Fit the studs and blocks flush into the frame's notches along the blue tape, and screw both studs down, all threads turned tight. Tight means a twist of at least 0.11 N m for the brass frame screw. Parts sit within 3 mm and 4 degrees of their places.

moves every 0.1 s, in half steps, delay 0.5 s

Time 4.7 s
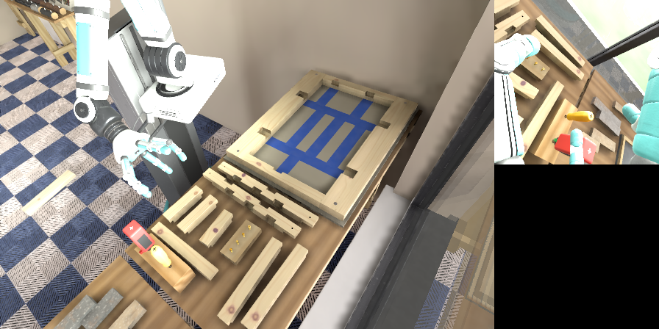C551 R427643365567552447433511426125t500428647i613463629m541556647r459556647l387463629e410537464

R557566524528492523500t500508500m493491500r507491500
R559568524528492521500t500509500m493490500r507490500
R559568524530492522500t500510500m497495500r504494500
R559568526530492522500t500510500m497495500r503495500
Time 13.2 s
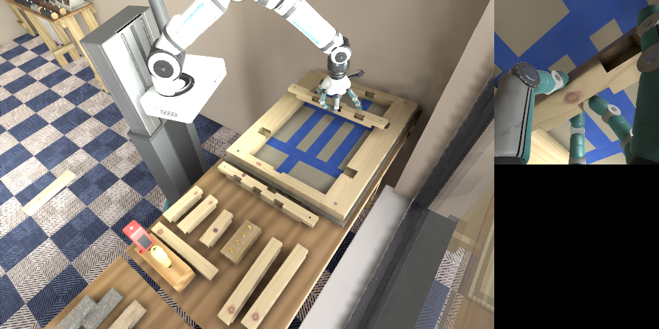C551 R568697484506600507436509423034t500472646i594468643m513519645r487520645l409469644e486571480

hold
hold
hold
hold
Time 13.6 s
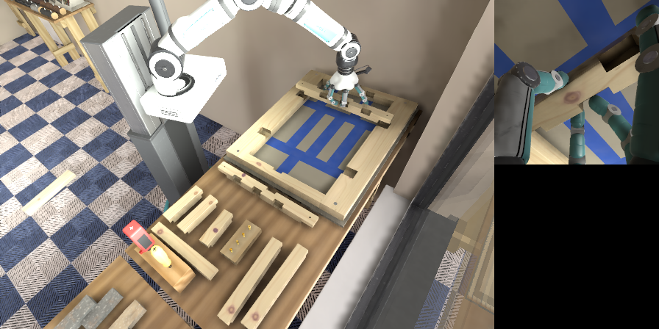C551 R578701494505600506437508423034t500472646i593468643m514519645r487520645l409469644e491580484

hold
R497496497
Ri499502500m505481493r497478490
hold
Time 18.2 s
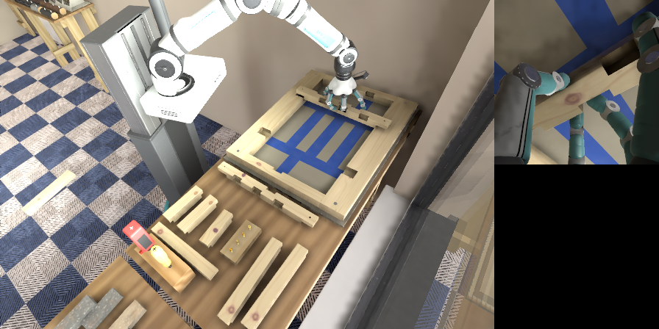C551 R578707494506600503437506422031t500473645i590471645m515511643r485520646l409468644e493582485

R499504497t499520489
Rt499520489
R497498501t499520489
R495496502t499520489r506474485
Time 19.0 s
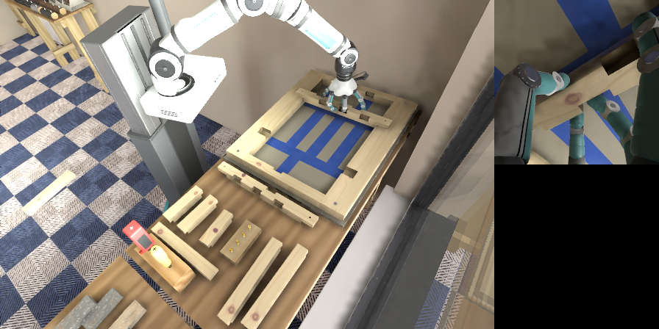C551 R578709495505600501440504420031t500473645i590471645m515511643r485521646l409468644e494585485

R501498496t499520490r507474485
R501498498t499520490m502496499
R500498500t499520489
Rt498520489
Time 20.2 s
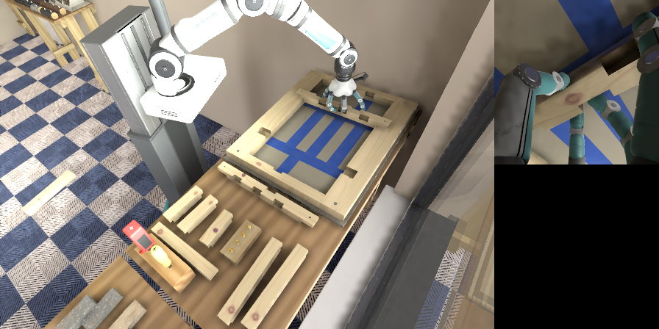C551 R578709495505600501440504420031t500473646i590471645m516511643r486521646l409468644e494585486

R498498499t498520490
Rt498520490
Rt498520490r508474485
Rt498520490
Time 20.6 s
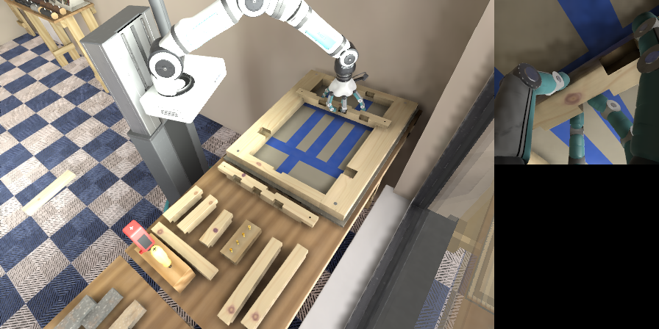C551 R578709495505600501440504420031t500473646i590471645m516511643r485520646l409468644e494585485

Rt498520490
R499498497t498520490
R499502497t498520490
R499504497t498520490
R499508497t498520489
R499510497t498520489m501497499
R499510497t498520489r508474484
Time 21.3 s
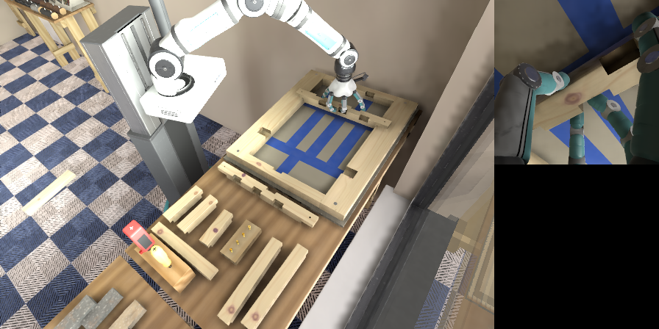C551 R578710495505600501440504420031t500473646i590471645m516511643r486521646l409468644e494585486

R499508497t499516492r509482489l502502501
R499506497t500505498m500499500r502493497l501501500
Rt500499500m501500500r499500500l500500501
Rm501500500r499500500l500500501
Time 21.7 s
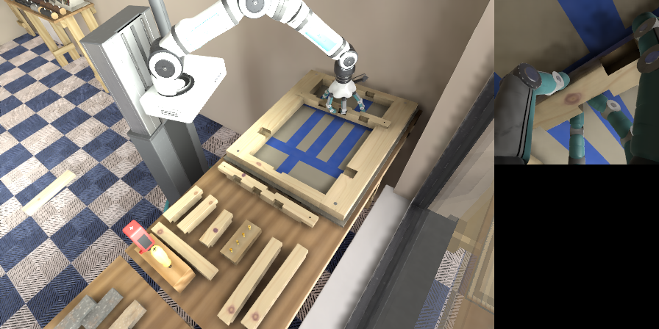C551 R578712495505600501440504420031t500473646i590471645m516510643r485520646l409468644e495586486

Rt500499500m501501500r499500500l501500500
R496500499m501501500
Rt500497500m503503500r498502500l501501500
hold
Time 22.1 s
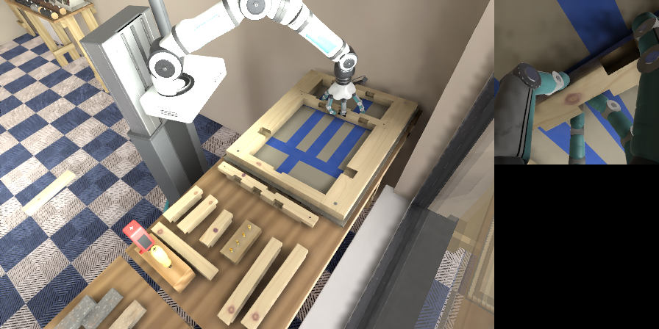C551 R578713495505600501440504420032t500473646i590471645m516511643r485522646l409468643e495587486

Rt500497500m502502500l501502501
Rt500500499
Rt500502500
Rt500502500l501502501
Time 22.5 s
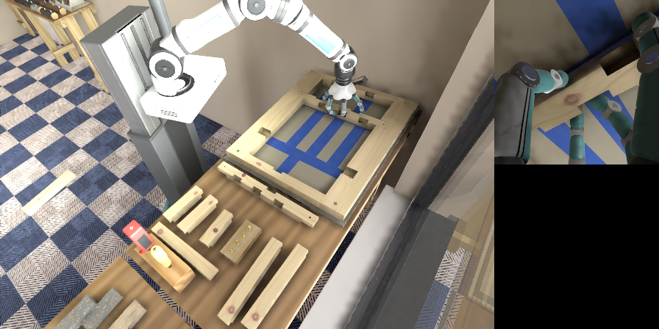C551 R578714495505600501440504420036t500471646i590471645m517512643r484523646l408467643e495588486

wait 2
R498486499l501503501
R497470497t500501500m499499500r501499500
R496448494
R491434484501496498500
R480444456500486496500t500499500i508498496m501504501r499500500l493498497
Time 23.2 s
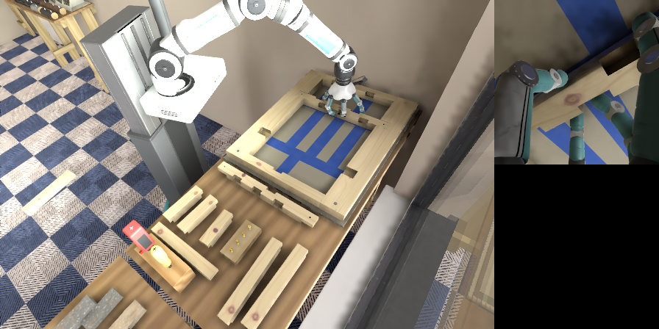C551 R578714495505600501440504420040t500470646i590471645m519515643r483525646l408467643e495587486

R468468431498474493500i515495491m501508502r499501500l486495491
R467484428498468489500t500498501i516495490m500509503l485495490
R471490440496466488500i514495490m500507502r499501500l488496491
R473492452494466487500i510497492m500505501l491498493
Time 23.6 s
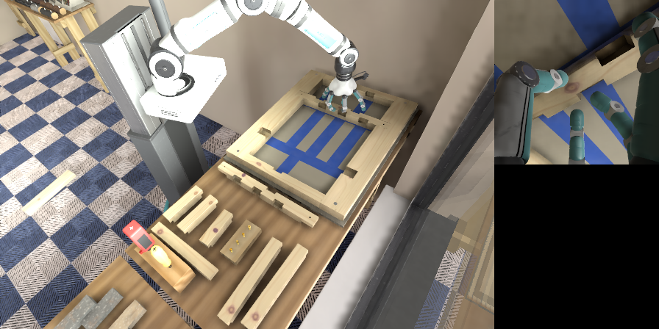C551 R578706494505600501440504420038t500471646i590471645m518514643r483524646l409470644e493584485

R474494456492464488500m500503501l494499495
R476494457492464488500i504499497
R476496457491466490500l498499498
R474496456491466490500
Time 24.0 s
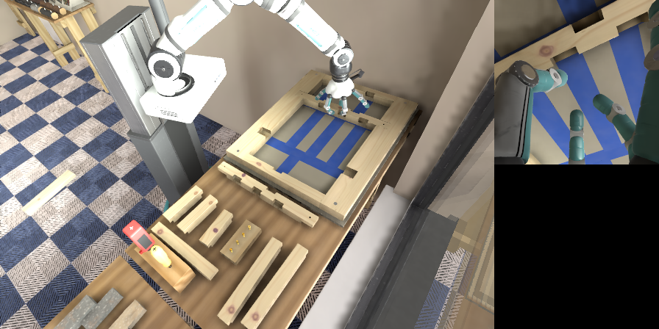C551 R572700481512599502457507410043t500469646i604466636m519521646r482524646l396465636e487573479

R471496457489466489500l499500499
R473494458488466491500
R473496458486466493500r500501501
R473496458486464493500
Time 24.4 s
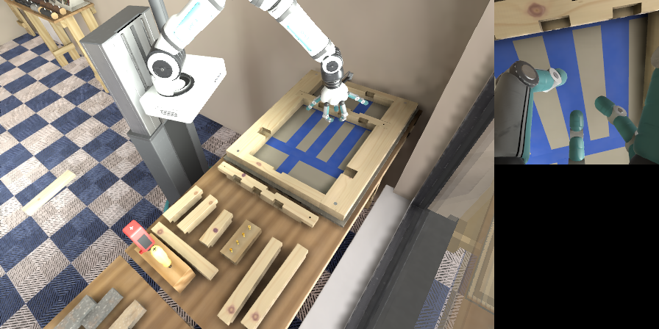C551 R568699471520598500483504402046t500468647i612464630m519525647r482525646l389464630e482567475

R470498459486466493500
R470496459485466494500
R468496460484466496500
R470496461484466496500
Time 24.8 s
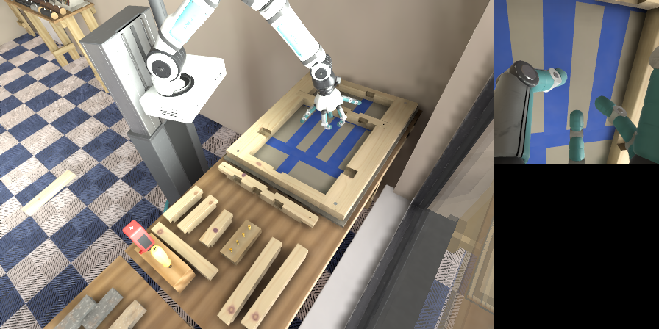C551 R562698462527596498508496400046t500468647i613463629m519525647r482525646l388464629e478563471

R470498461484466498500
R468498460483466500500
R468498460483466500500
R467498462484466503500
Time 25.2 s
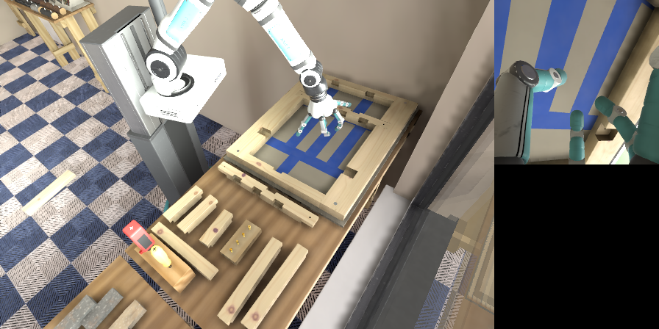C551 R557698453532595496533484407047t500468647i613463629m519525647r482526647l387464629e474560468

R467498462484468503500
R465498461483468504500
R465498461483466504500
R465498463485466505500
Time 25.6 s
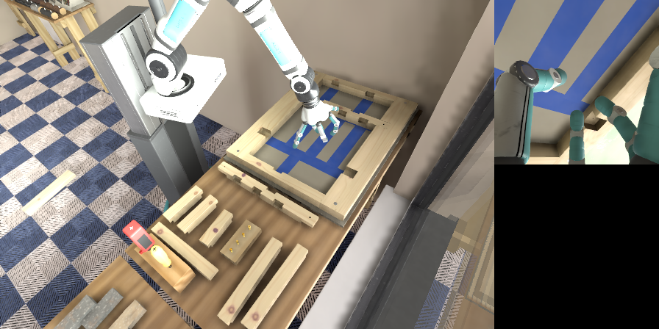C551 R550698445535593493555473421047t500468647i613463629m519525647r482526647l387464629e471557464

R465498463485466507500
R464498465486466510500
R464500465486466510500
R464500465486466510500
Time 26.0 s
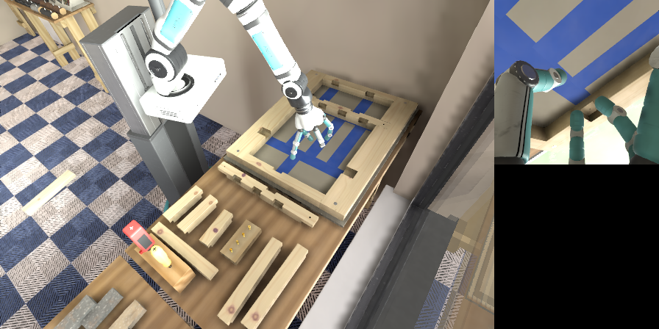C551 R544698437535593490574466441047t500468647i613463629m519525647r482526647l387464629e468555461

R464500465488466510500
R463498467489468511500
R461500466491466514500
R461500468491466514500
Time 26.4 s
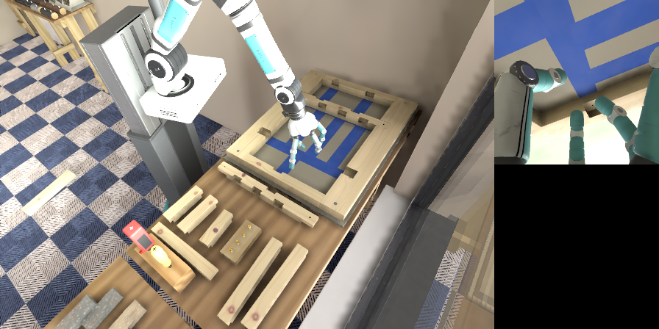C551 R536698430532594489588466466047t500468647i613463629m519525647r482526647l387464629e465554458

R462500469493466514500
R462500469493466512500
R462502469495466513500
R460502470496466516500
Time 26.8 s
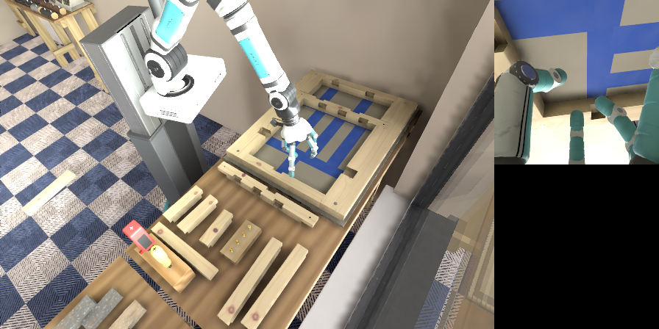C551 R530698423528595488595470489047t500468647i613463629m519525647r482526647l387464629e462553455

R460500470496466516500
R459502472497466514500
R461502473500466513500
R461502473501464513500
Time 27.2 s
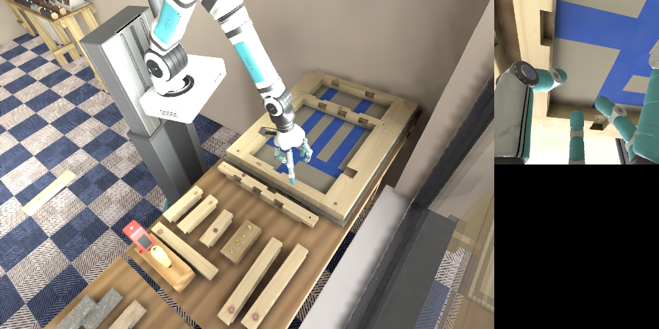C551 R521699416521597489596481519047t500468647i613463629m519525647r482526647l387464629e459553452

R459504472503464514500
R455506472503466514500
R449506470504466512500
R444508466505470510500
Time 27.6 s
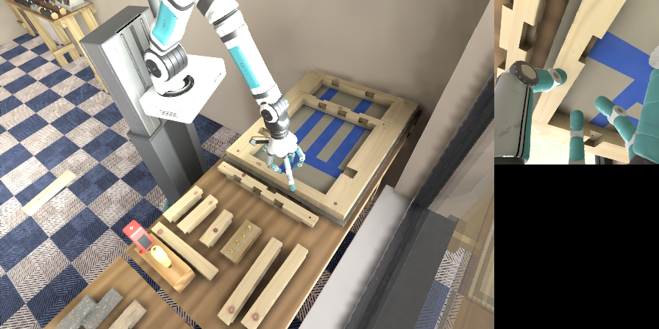C551 R513699410514599491591491541047t500468647i613463629m519525647r482526647l387464629e458553448

R442512466504476508500
R454514474502484505500
R469514486501492503500
R485508494
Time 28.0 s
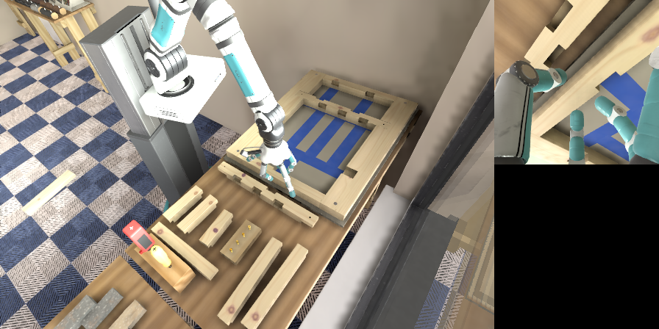C551 R503701404505600496575499566047t500468647i613463629m519525647r482526647l387464629e456554444

hold
R500498500500500500500
hold
R497498501
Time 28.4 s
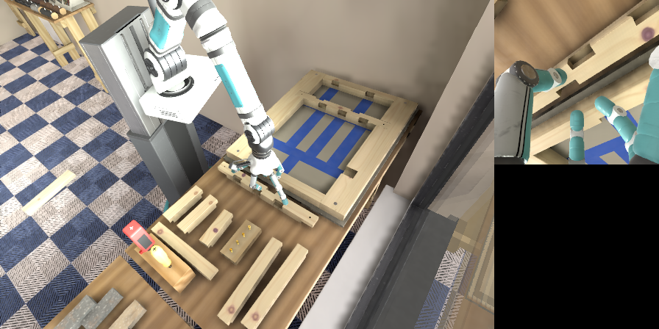C551 R492703398500600500564500577047t500468647i613463629m519525647r482526647l387464629e454555439

R497500501
R497510501
R497522501
R497534501
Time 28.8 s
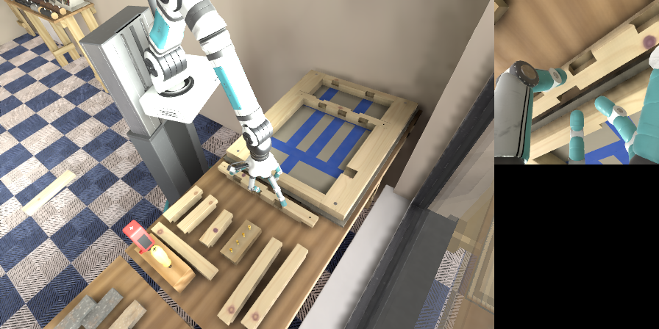C551 R492704397500600500564500577047t500468647i613463629m519525647r482526647l387464629e453556437

R499540502
R499542502
R497540501
R497534501
